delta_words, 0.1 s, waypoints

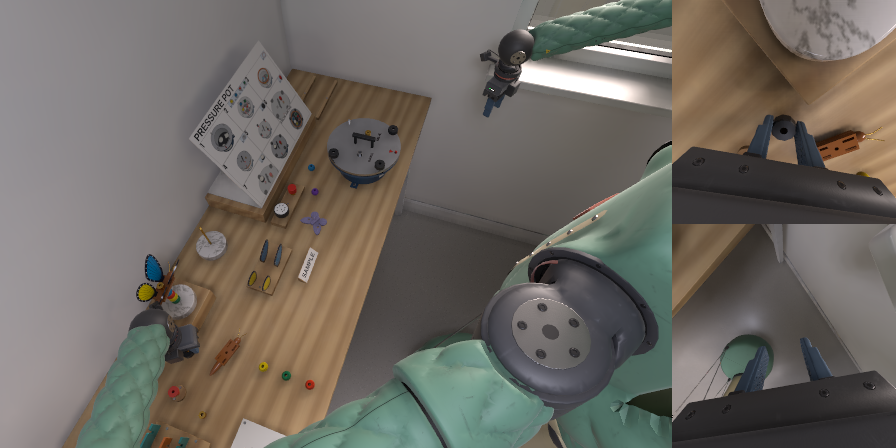R 446 896 926, 0 100 0, 71 0 71, 45. L -427 1036 233, 0 100 1, 96 0 28, 30. Base. Camera 1073, -4 86 50, 100 4 0

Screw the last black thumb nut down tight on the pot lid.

R right 0 L up 52 tipaway 0 close 10 B500500500
